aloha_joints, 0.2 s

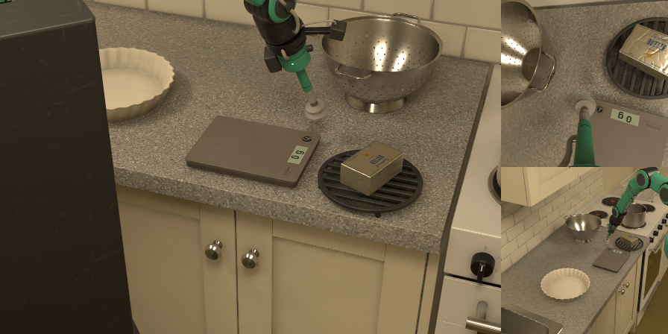R joints 75 59 12 75 -1 8 -134, 219 -591 70, 11 -40 -91, -85 44 -29, 40. Torso joints 937. Camera -917 58 857, 75 -34 -57, -42 -91 -1
[1.307, 1.036, 0.215, 1.314, -0.018, 0.147, -2.334, 1.00, 0.937]

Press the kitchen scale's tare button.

[1.298, 1.045, 0.213, 1.306, -0.010, 0.144, -2.340, 1.00, 0.937]
